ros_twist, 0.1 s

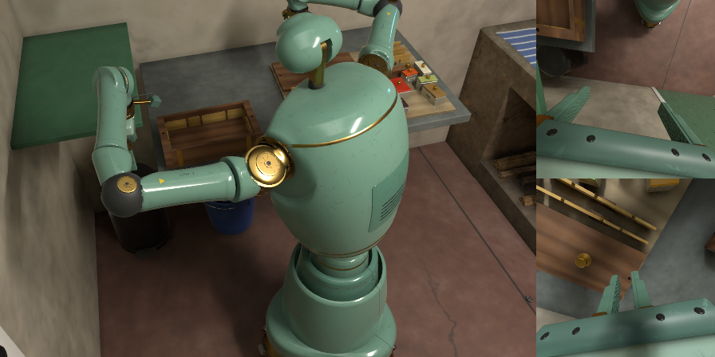R 469 -380 167, 0 0 -100, -2 100 0, 19. L 455 349 228, 0 0 -100, -76 65 0, 110. Base. Camera -444 867 1124, 45 -53 -72, -77 -63 -2

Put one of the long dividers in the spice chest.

right_twist: {linear: {x: -0.179, y: -0.016, z: -0.078}, angular: {x: 0.00, y: 0.01, z: 1.19}}
right_gripper: {position: 0.019}
left_twist: {linear: {x: 0.000, y: 0.000, z: 0.000}, angular: {x: 0.00, y: 0.00, z: 0.00}}
left_gripper: {position: 0.110}
cmd_vel: {linear: {x: 0.000, y: 0.000}, angular: {z: 0.00}}
